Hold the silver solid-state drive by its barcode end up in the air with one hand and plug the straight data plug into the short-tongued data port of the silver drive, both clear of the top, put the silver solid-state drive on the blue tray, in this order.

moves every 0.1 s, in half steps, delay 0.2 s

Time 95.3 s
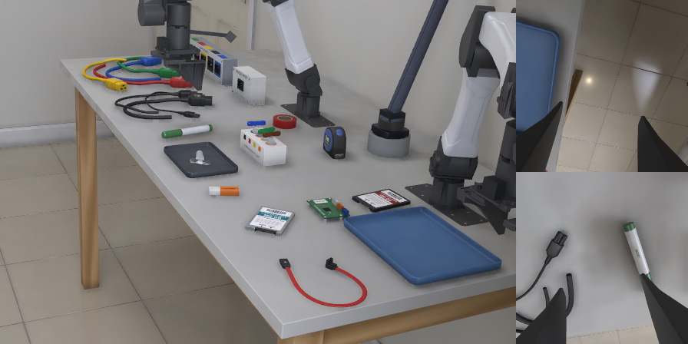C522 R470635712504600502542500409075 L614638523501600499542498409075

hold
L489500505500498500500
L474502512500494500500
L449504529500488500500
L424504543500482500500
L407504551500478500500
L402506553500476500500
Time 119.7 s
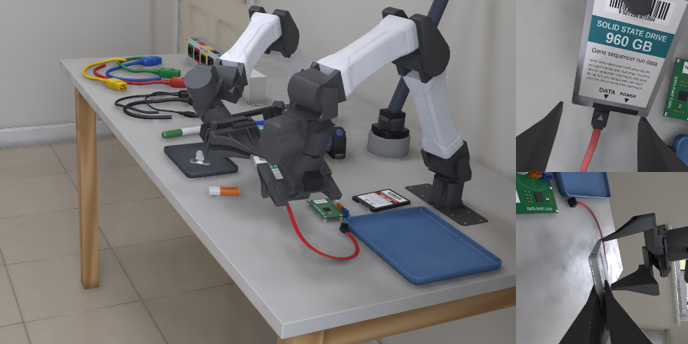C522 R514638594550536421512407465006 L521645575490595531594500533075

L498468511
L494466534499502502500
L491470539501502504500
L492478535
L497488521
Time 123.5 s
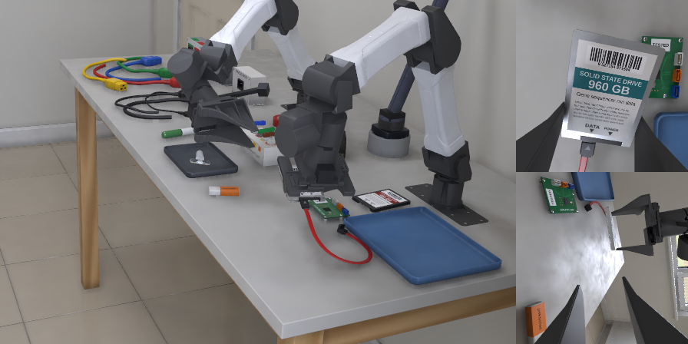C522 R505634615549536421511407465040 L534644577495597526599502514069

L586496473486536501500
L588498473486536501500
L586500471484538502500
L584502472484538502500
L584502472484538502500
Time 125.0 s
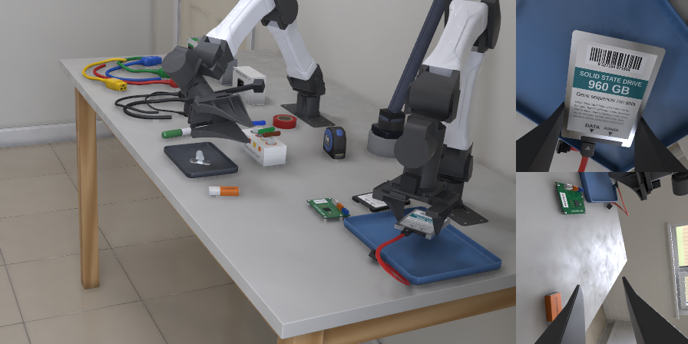C522 R503634621550536421511407465040 L584651559499600495580498440069

hold
hold
hold
L502516501500502500500
L500532502500502498500
L500538502501502498500
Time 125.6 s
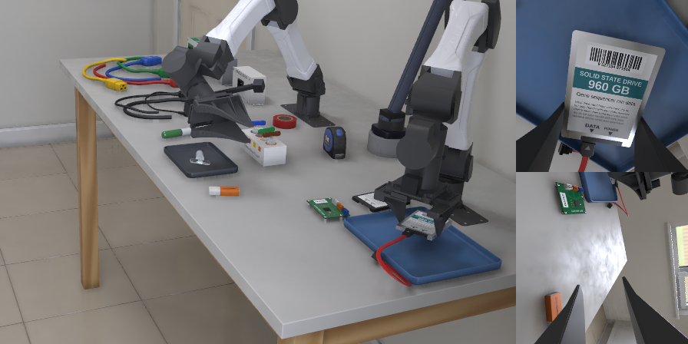C522 R503634621550536421511407465040 L584652559499600495580498440069

L500534502
L500528502
L501522504
hold
hold
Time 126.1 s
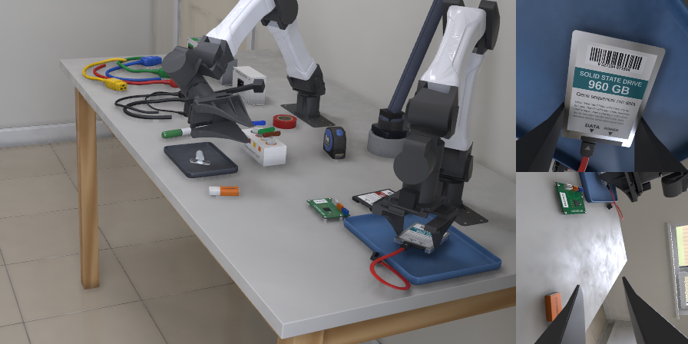C522 R503634621550536421511407465040 L584659559499600495579498439069

L503504503
hold
L501504504502500500510
hold
hold
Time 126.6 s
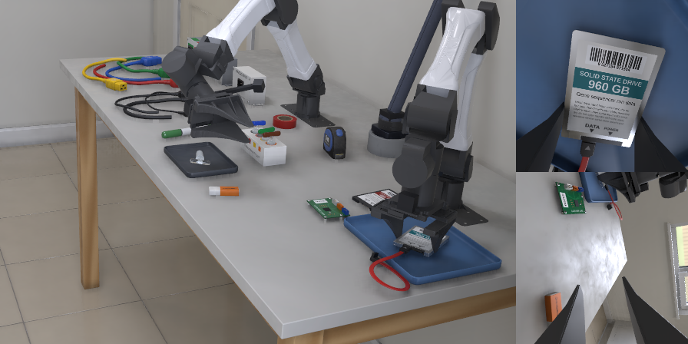C522 R503634621550536421511407465040 L584660559499600495579498439069

hold
hold
L500494502500500500500
L500484500
L500476498498500500500
L497468495
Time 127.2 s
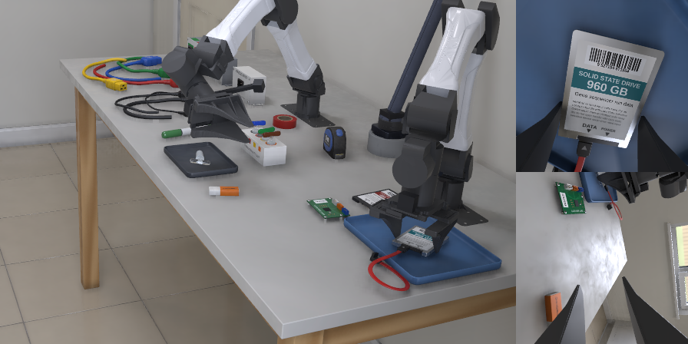C522 R503634621550536421511407465040 L584660559499600496579498439075

L499454494
L497438495
L498426499
L500422500
L502434501
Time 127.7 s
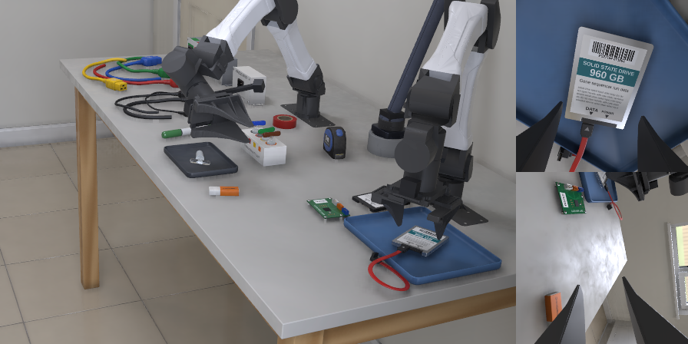C522 R503634621550536421511407465040 L584651559499600495579498439075

L502452501
L500472502
hold
hold
hold
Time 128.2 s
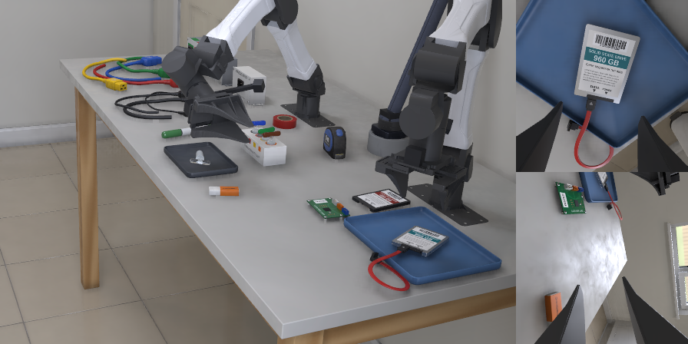C522 R503634621550536421511407465040 L584639559499600495579498439075

hold
hold
hold
hold
hold
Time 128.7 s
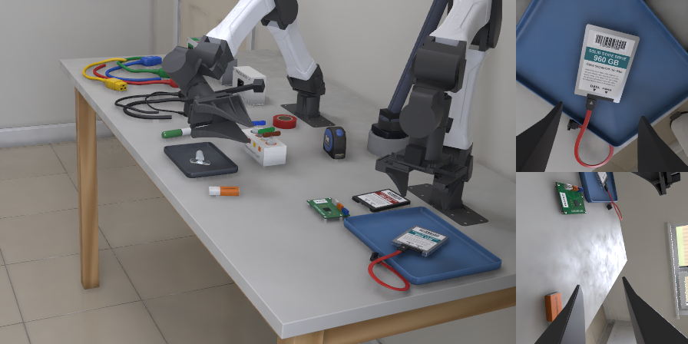C522 R503634621550536421511407465040 L584638559499600495579498439075

hold
hold
hold
hold
hold
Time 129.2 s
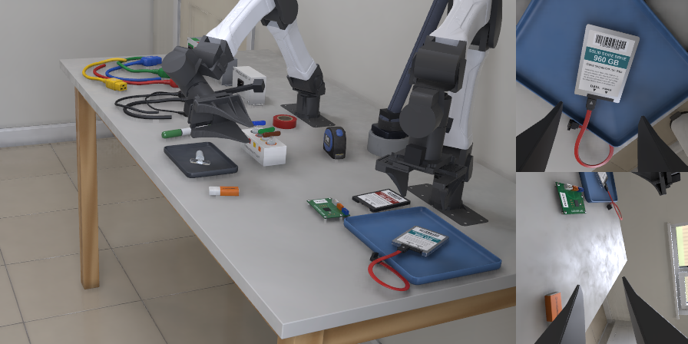C522 R503634621550536421511407465040 L584638559499600495579498439075

done
